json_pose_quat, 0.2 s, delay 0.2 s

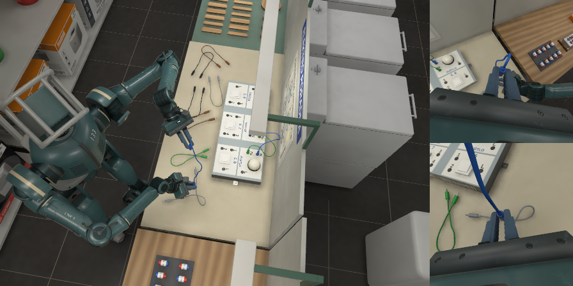R 487 196 103, 40 57 -71, 82 -57 0, 11. L 451 237 418, 68 -24 -70, -33 -94 1, 11. Base. Camera 829 -239 1572, -23 41 -88, 85 53 3
{"right": {"position": [0.487, 0.196, 0.103], "rotation": [0.174, -0.821, -0.427, -0.337], "gripper": 0.011}, "left": {"position": [0.451, 0.237, 0.418], "rotation": [0.068, 0.908, -0.151, 0.384], "gripper": 0.011}, "base": [0.000, 0.000, 0.000]}

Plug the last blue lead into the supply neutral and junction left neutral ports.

{"right": {"position": [0.479, 0.134, 0.119], "rotation": [0.177, -0.854, -0.387, -0.299], "gripper": 0.000}, "left": {"position": [0.462, 0.250, 0.386], "rotation": [0.091, 0.920, -0.174, 0.338], "gripper": 0.000}}
